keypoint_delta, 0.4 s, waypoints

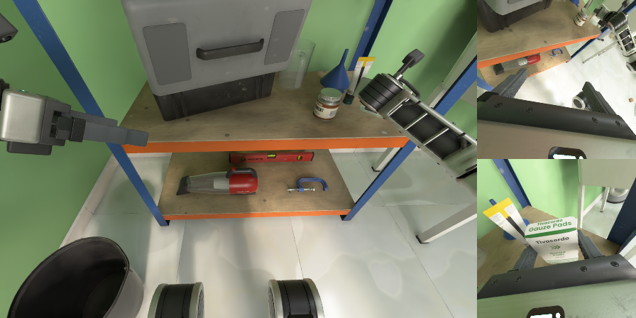R 410 289 524, 58 40 71, 77 1 -64, 71. L -182 195 244, 63 62 47, 74 -28 -62, 110. Camera 373, 0 73 68, 100 0 0

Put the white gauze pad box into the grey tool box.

R441481402403494509430488584 L500500500
